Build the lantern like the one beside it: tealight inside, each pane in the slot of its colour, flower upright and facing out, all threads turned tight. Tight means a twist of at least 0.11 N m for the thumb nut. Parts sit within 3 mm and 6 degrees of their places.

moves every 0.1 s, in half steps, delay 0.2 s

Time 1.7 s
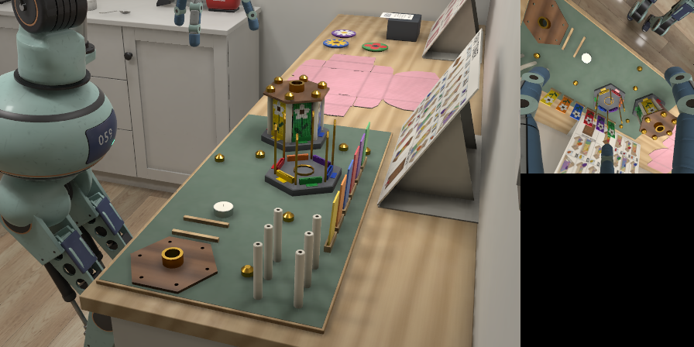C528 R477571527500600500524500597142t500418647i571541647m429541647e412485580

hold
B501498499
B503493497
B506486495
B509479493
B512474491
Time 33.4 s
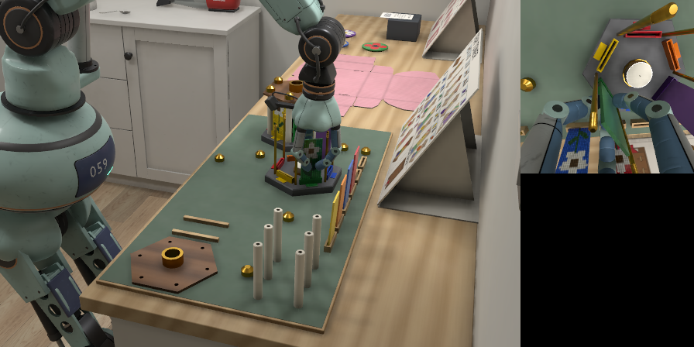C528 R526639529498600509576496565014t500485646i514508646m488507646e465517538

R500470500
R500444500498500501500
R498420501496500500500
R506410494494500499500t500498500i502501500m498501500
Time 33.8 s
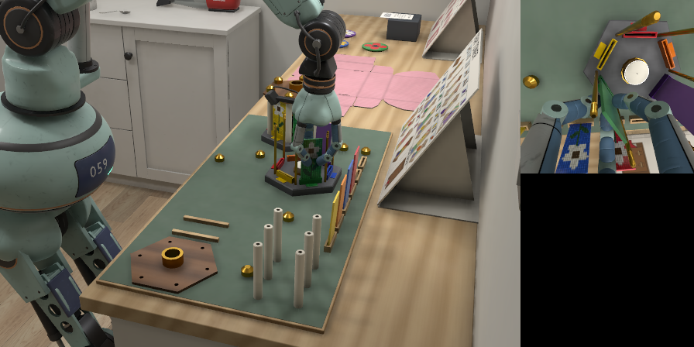C528 R526635529498600509576496565014t500485646i513508646m487507646e464516538

R514420481494500499500
R531444464494500499500
R552472444494500499500
R558502435494500499500
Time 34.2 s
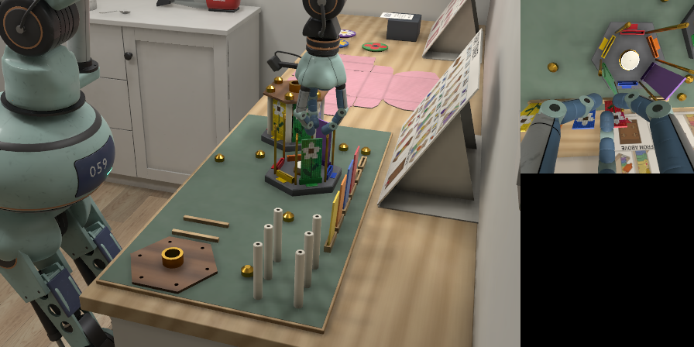C528 R528617526499600505576498565017t500483646i515509646m486508646e458508540

R555524437494500499500
R539536454494500499500
R521540477
R506530494
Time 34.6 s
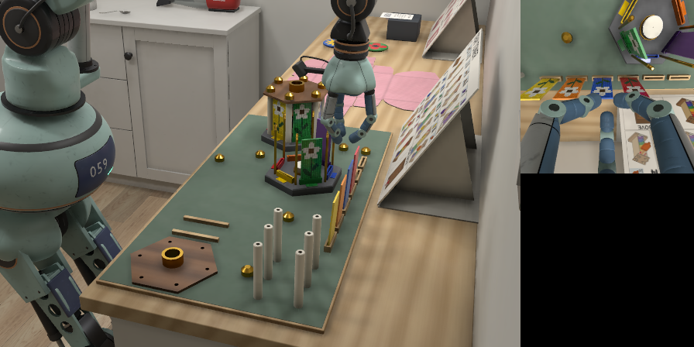C528 R540618513499600501576500565018t500483646i515509646m485508647e464516535

hold
hold
R500500500
hold
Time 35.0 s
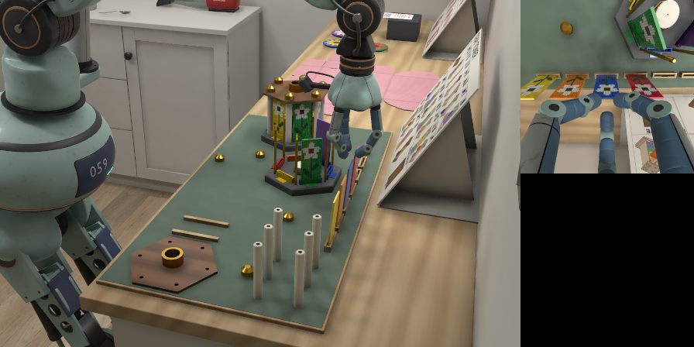C528 R541623511499600500576501565018t500483646i515509646m485508647e467521533

R500512500
R501530497
R501554497500498500500
R499574498
R496576500
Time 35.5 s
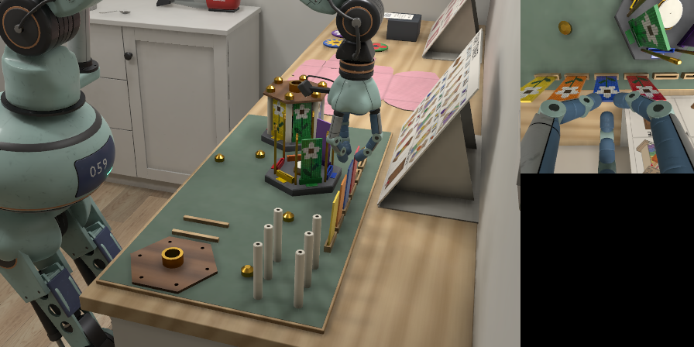C528 R541627511499600500576501565018t500483646i515509646m485508647e468523533

R497558502
R497534502
R498516501
hold
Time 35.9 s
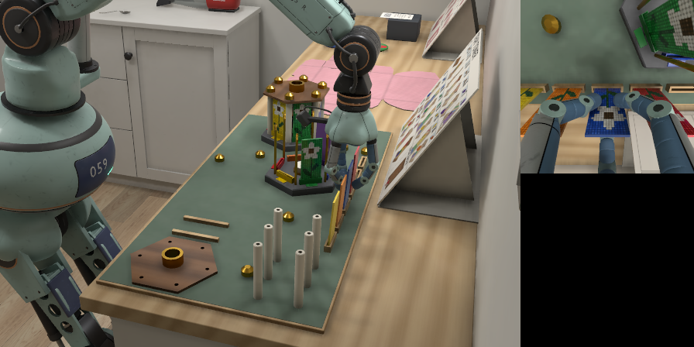C528 R541641511499600500575501566018t500483646i515509646m485508647e472530532

hold
Rt500504500i496498500m504498500
hold
Rt500504500i496497500m504498500
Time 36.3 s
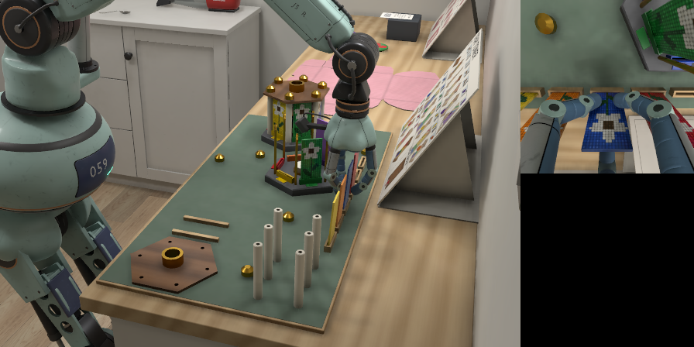C528 R541643511499600500575501566018t500483646i515509646m485508647e473531532

Rt500504500i496497500m505498500
Rt500504500i496497500m505498500
Rt500505500i495498500m505497500
Rt500499500i495498500m500500499
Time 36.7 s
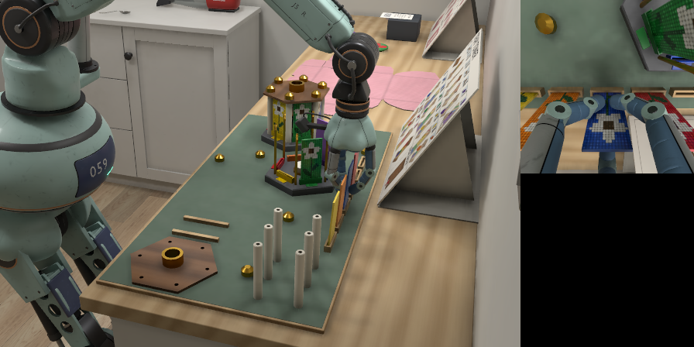C528 R541643511499600500575501566007t500489647i510506647m490506647e473531532

Rt500501499m502498498
Rt500504498i495498497m507496496
Rt500508497i491496494m512493494
Rt500509495i489494492m514492492
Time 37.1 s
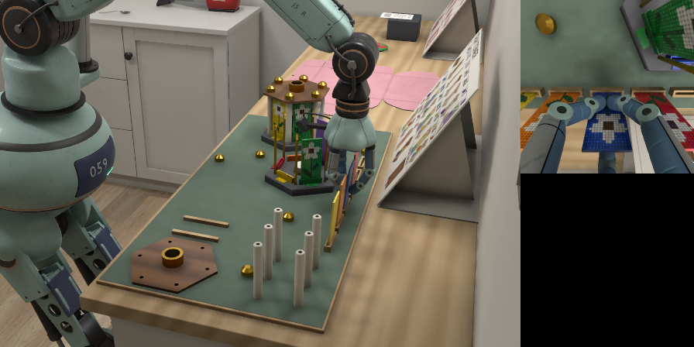C528 R541643511499600500575501566004t500490647i507503648m490506647e473531532

Rt500508496
Ri490496494
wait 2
R502478499
R502452499500502500500
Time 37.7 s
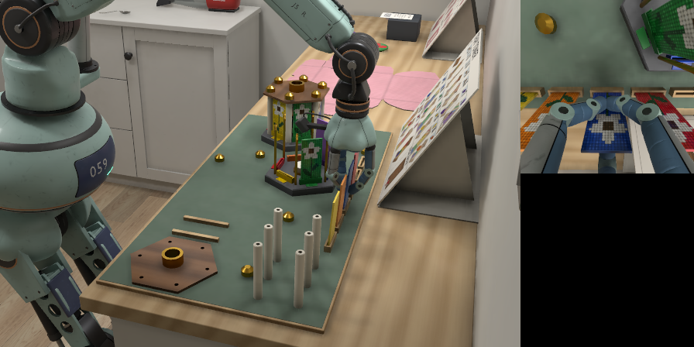C528 R541643511499600500575501566001t500492646i506502646m491505647e473531532

R503424501500516500500
R502412503500532500500
R503418505500554500500
R501434509501574502500
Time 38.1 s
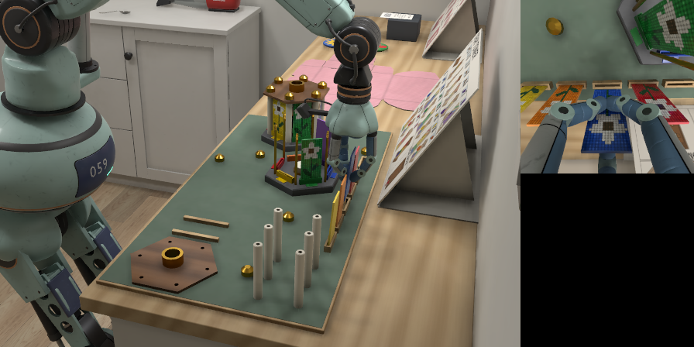C528 R541634511500600500578500562001t500492646i506502646m491505647e470526532

R499444513501582502500
R498446515501584502500
R497450521499582503500
R497454528499582503500
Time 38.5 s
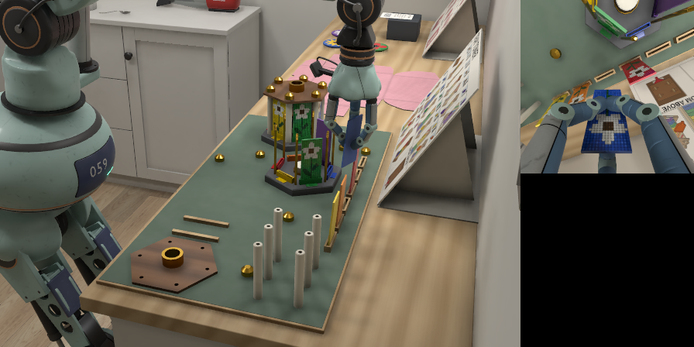C528 R541617513499600500600501509001t500492646i506502646m491505647e465517535

R495458534498582501500
R492460536498582501500
R491466541501582502500
R491474546501584502500
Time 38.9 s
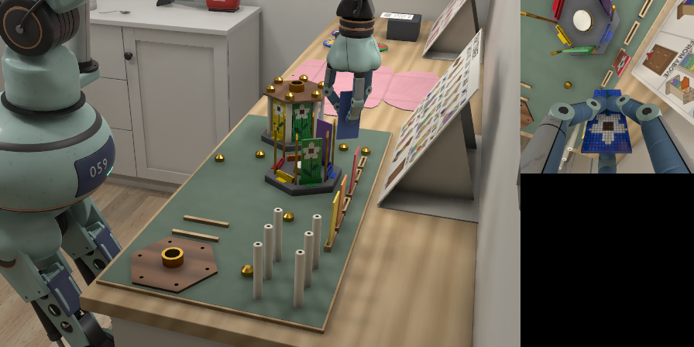C528 R541608518498600500590501456001t500492646i506502646m491505647e462514538

R489484550499584503500
R490494551499582503500i490497495m513491492
R491514546499582503500
R493532538498584501500
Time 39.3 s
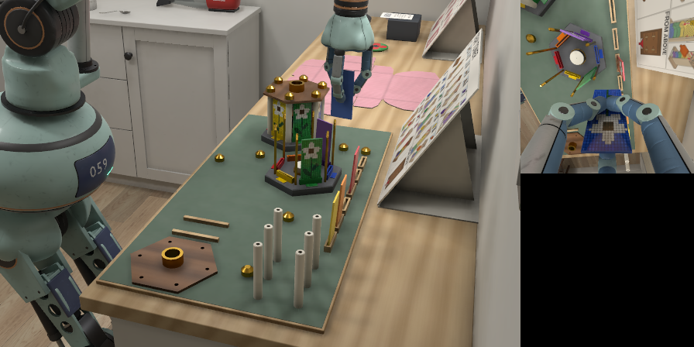C528 R538602528498600500547502412001t500492646i506502646m491505647e459509542

R493546526498584501500
R496550517499582503500
R498554508498584504500
R500558504497582502500
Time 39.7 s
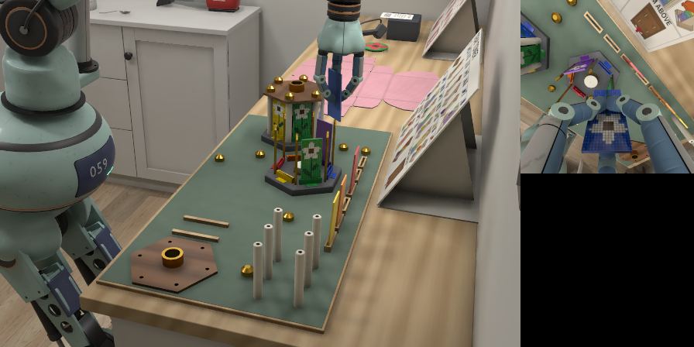C528 R537608536497600501487500401001t500492646i506502646m491505647e460509545

R499570503498570501500
R498578501498556501500
R499568498498532501500
R500550500
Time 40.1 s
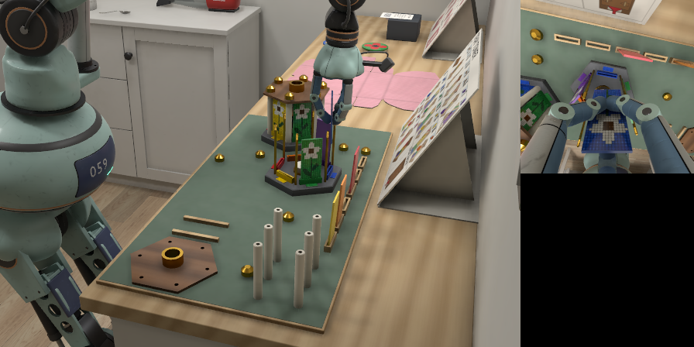C528 R536621538496600502434498425001t500492646i506502646m491505647e464514545

R500524500
hold
hold
R500500500
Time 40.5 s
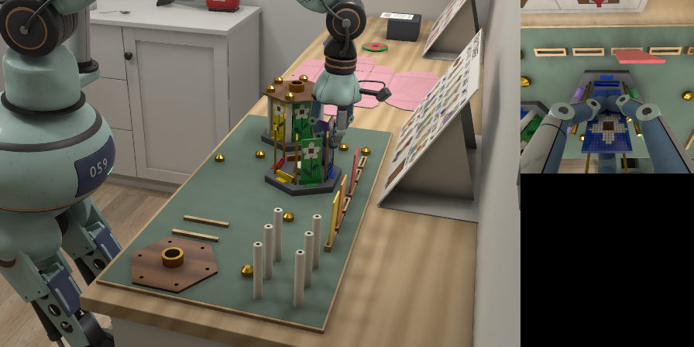C528 R536632538495600501424497435001t500492646i506502646m491505647e468519545

Ri490498495
R502506499500502500500
R503514501502504503500
R503522501
R503524501501502502500
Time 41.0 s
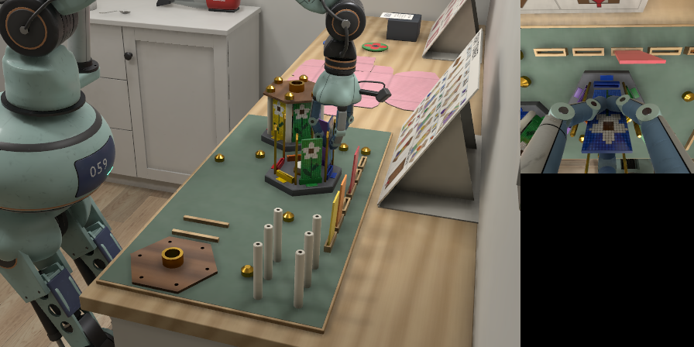C528 R536632538495600501424497435001t500492646i506503646m491505647e469520545

R500522500
R500520500
R500516500
hold
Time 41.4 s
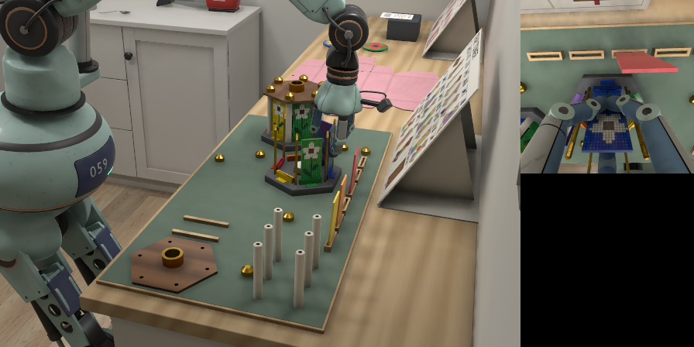C528 R537637538494600503423497436001t500492646i506503646m491505647e471523544

hold
hold
Rt500506497i493499496m510493494
Rt500502499i497500499m504497498
